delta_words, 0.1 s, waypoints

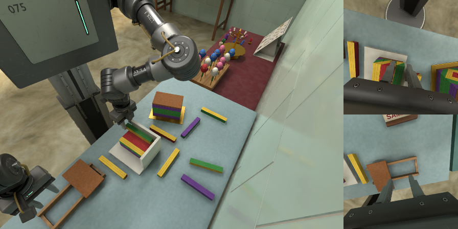R -359 584 112, 0 100 0, -56 0 -83, 42. L -174 647 438, 0 100 0, 56 0 83, 31. Base. Camera 741, 4 79 61, 100 -5 0

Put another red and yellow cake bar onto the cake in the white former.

R near 1 tipaway 0 L up 20
